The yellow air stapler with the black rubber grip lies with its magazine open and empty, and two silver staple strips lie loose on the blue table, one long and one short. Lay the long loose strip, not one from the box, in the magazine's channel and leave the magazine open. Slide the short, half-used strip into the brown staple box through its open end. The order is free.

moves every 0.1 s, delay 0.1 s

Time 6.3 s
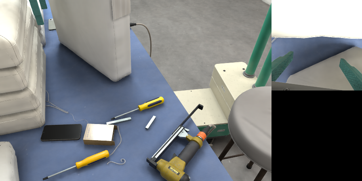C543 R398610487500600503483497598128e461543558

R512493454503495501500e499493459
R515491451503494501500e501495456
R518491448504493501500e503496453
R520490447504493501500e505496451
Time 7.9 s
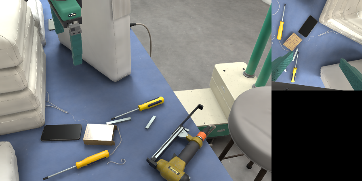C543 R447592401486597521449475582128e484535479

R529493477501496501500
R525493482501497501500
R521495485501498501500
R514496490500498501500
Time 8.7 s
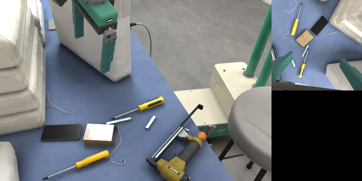C543 R465588388481596522444472578128e496534467

hold
R500500500
R501501498501498500500
R504504494501496500500
R507507490500493500500
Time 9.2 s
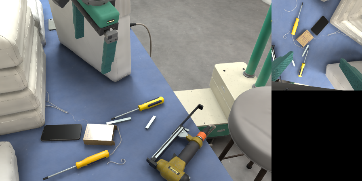C543 R466589387481596522442471576128e496534466

R509509486499491501500e503512494
R512511482499489501500e505518491
R514513479500487501500e508520489
R515514478500485501500e509522488
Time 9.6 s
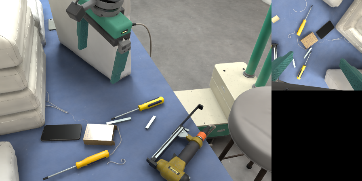C543 R471593380477596518431471567128e499539463

R517516476499484501500e510525488
R517517475499484502500e511528488
R518518475499484502500e513530487
R517520477499484502500e514532488
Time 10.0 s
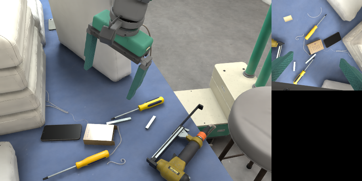C543 R478600369472595511418470548128e504550457

R515521479500485503500e515534489
R514522481500486503500e516535490
R511523485501487503500e516535492
R508524489501488503500e517535494
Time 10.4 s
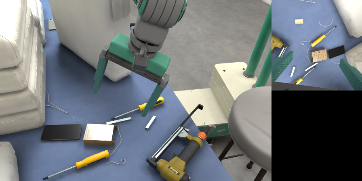C543 R485610361467594504410468528128e511564452

R506526493502489503500e517535495
R503527498503491503500e517534496
R501527502504493503500e517532498
R499527505505494503500e517529499
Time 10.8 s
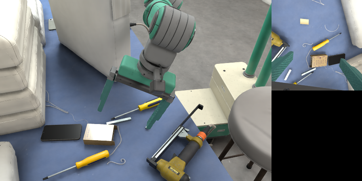C543 R487621358464593502408464513128e518579450

R498527507505495502500e516527500
R497525509505496502500e513524501
R497522510505497502500e511521502
R498519510504498502500e510518502
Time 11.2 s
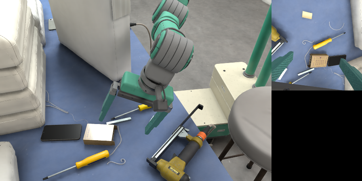C543 R486633362461592507408460503128e525591450

R498515509504499502500e508514502
R498511506503499501500e506509501
R499506503e504505500
R499502502
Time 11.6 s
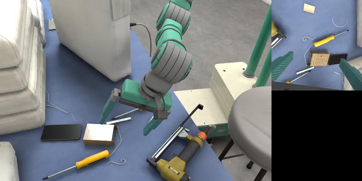C543 R486639365459591510409459499128e529598451

hold
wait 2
R500500500
R502501499500499499500
R505502499500497498500
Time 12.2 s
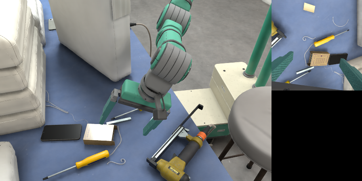C543 R486640365459591510409459499128e529598451

R508503499499496496500e504508502
R510505499498495494500e506511502
R511507500498493492500e507514503
R511508501497492491500e508516505
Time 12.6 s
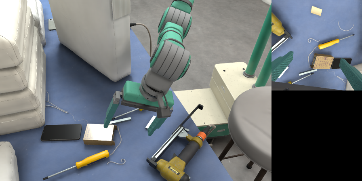C543 R489641365466594506406466493128e530602452

R510509503497492490500e509519506
R507510507496492490500e509520507
R504512511496492490500e510523509
R499515515496493491500e511524510
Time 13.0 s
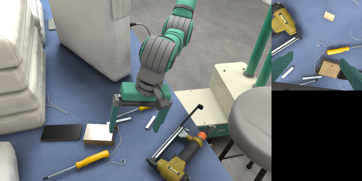C543 R493646367480598497404480482128e534610454

R494517520496494491500e511525512
R491519525496495492500e511525513
R487521530496496493500e511525514
R485523533496497494500e511524515
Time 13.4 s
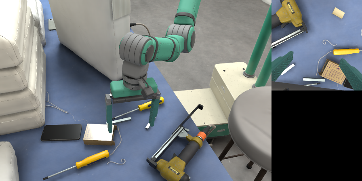C543 R490653377494599489404492474128e539621460

R483524536497498495500e510522515
R484523538498499496500e509520514
R484522538499500497500e508518514
R486520536500500498500e507515512
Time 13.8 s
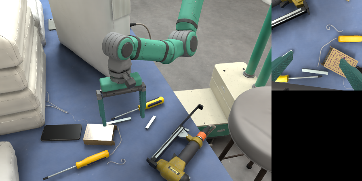C543 R483664393503599484404498472128e543631467

R488517532500500499500e506512511
R491514526500500499500e505510509
R493510519e503506506
R495505512e501503503
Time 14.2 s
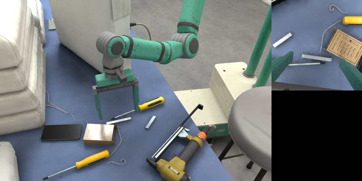C543 R478671406505598483404500472128e546637472

R498502505
hold
hold
R500509499500500500481
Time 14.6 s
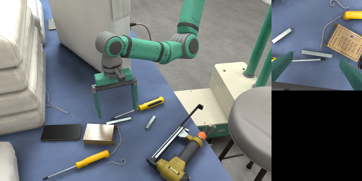C543 R477672408505598483404500472128e546638473

R500518500
R499519501
R499515502
R499513504
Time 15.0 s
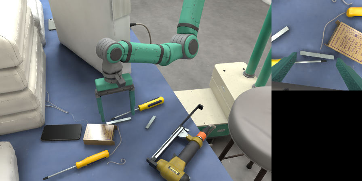C543 R477679408505598483404500472109e547640475

R499511504
R499506502
R500502501
hold
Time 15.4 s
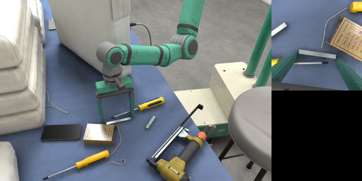C543 R477683410505598483404500472109e547642477

R500500500500500500489
hold
hold
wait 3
R500489500
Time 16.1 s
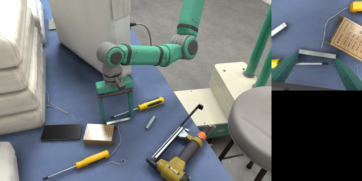C543 R477683410505598483404500472100e547642477

R501478499
R505471494500498500500e500490488
R510467490500495500500e507483479
R520475482500491500500e519479473
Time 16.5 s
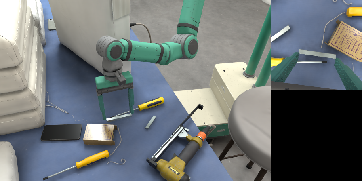C543 R477675409505598483404500471100e547639474

R532488472500487500500e521484479
R538497466501484500500e516491488
R537500465500483501500e512492491
R537501466500484501500
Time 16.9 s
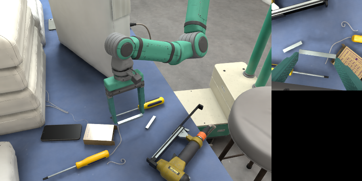C543 R490668397508598484412500453100e554633466

R535503468500484500500
R530510472499485500500
R523518478499487500500
R517521485499489500500
